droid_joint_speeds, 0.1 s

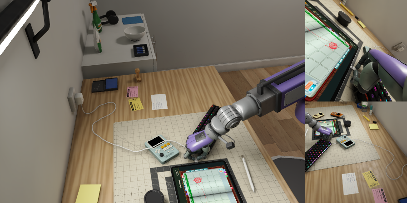R joints -59 76 43 -16 -41 23, 387 520 0, 3 -2 -100, 72 69 0, 0, tips 18 37 104, 19 56 104, 7 32 74, -8 29 67, -17 31 59. Torso joints 566. Camera 56 1143 821, 52 -61 -60, -78 -62 -5

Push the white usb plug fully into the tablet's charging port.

[0.00, 0.00, 0.000, 0.00, 0.00, 0.00, 1.00, 0.000, 0.000, 0.000, 0.000, 0.000, 0.000, 0.001, -0.001, -0.014, 0.001, 0.000, -0.015, 0.000, 0.000, 0.000, 0.000]
